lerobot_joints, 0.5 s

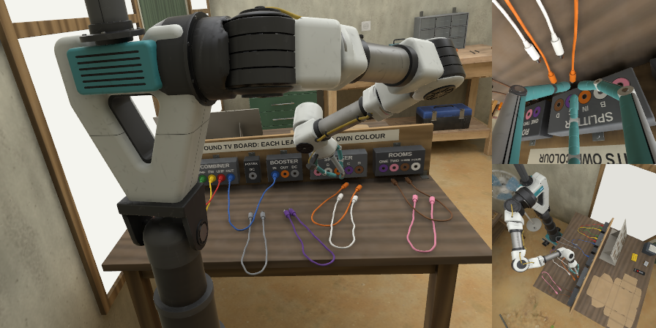R joints 75 49 -115 108 29 -68 51, 629 -284 71, 51 -25 -82, 75 60 28, 16, tips 0 -14 199, 13 7 199, -12 7 199. Torso joints 482. Base. Camera -497 -338 616, 87 29 -40, 27 -96 -11
{"j1.pos": 75.2, "j2.pos": 49.0, "j3.pos": -115.1, "j4.pos": 108.2, "j5.pos": 28.7, "j6.pos": -68.1, "j7.pos": 51.2, "grip.pos": 9, "thumb_x.pos": 0.0, "thumb_y.pos": -14.1, "thumb_z.pos": 199.3, "index_x.pos": 12.6, "index_y.pos": 6.9, "index_z.pos": 199.5, "middle_x.pos": -12.4, "middle_y.pos": 7.3, "middle_z.pos": 199.3, "t1.pos": 482.1, "forward.pos": 0.0, "left.pos": 0.0, "turn_left.pos": 0.0}

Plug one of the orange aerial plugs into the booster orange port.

{"j1.pos": 74.3, "j2.pos": 48.6, "j3.pos": -114.9, "j4.pos": 106.7, "j5.pos": 28.0, "j6.pos": -67.9, "j7.pos": 52.4, "grip.pos": 9, "thumb_x.pos": 0.0, "thumb_y.pos": -13.7, "thumb_z.pos": 199.4, "index_x.pos": 12.9, "index_y.pos": 7.0, "index_z.pos": 199.6, "middle_x.pos": -12.5, "middle_y.pos": 7.2, "middle_z.pos": 198.6, "t1.pos": 482.1, "forward.pos": 0.2, "left.pos": -0.1, "turn_left.pos": 0.0}
